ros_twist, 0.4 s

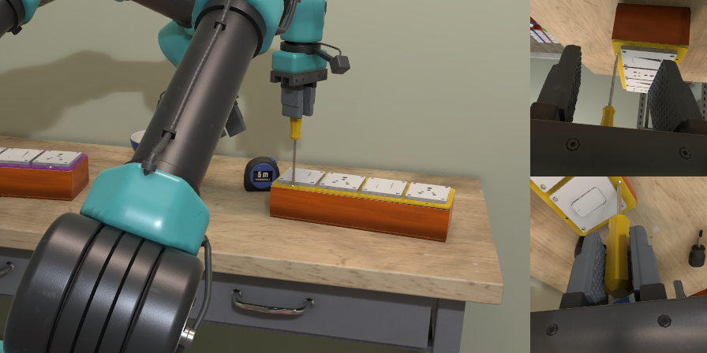R 767 17 208, 0 0 -100, -98 18 0, 20. L 761 163 147, -4 -53 -85, 100 -2 -4, 57. Camera -400 -595 506, 82 48 -31, 51 -86 3

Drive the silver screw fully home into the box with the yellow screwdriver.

right_twist: {linear: {x: -0.001, y: 0.002, z: 0.000}, angular: {x: 0.00, y: 0.00, z: -1.00}}
right_gripper: {position: 0.000}
left_twist: {linear: {x: 0.000, y: 0.000, z: 0.000}, angular: {x: 0.00, y: 0.00, z: 0.00}}
left_gripper: {position: 0.057}
